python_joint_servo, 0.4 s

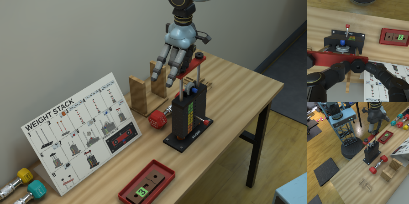R joints 2 24 27 93 -10 65 -87, 687 219 377, -1 4 -100, -42 91 4, 29, tips 0 -27 176, 30 124 158, 0 25 178, -30 123 158. Torso joints 530. Camera -249 825 1186, 67 -35 -66, -49 -87 -4
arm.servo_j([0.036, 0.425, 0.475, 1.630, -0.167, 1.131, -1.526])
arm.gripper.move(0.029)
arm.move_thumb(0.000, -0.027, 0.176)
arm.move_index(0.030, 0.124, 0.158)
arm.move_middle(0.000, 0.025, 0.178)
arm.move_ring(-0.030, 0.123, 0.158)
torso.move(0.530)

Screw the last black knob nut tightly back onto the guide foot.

arm.servo_j([-0.013, 0.407, 0.406, 1.642, -0.135, 1.112, -1.224])
arm.gripper.move(0.012)
arm.move_thumb(0.000, 0.002, 0.163)
arm.move_index(0.030, 0.111, 0.168)
arm.move_middle(0.000, -0.019, 0.155)
arm.move_ring(-0.030, 0.111, 0.168)
